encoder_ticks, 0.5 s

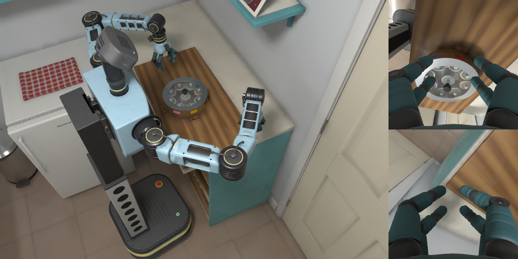R joints 93 58 -92 102 -90 84 102, 502 -248 150, 9 6 -99, -53 84 0, 20, tips 19 -18 131, 19 18 131, -19 18 131, -19 -18 131. L joints 96 82 -87 129 -80 90 63, 370 270 186, 3 -12 -99, 97 25 0, 60, tips 18 38 131, 19 -38 131, -19 -37 131, -19 38 131. Torso joints 752. Base. Camera -129 -873 1337, 28 51 -81, 85 -53 -4
3109,2704,998,3205,1029,3001,3206,20,19,-18,131,19,18,131,-19,18,131,-19,-18,131,3138,2978,1061,3521,1133,3069,2759,60,18,38,131,19,-38,131,-19,-37,131,-19,38,131,752,0,0,2048

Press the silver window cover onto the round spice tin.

done
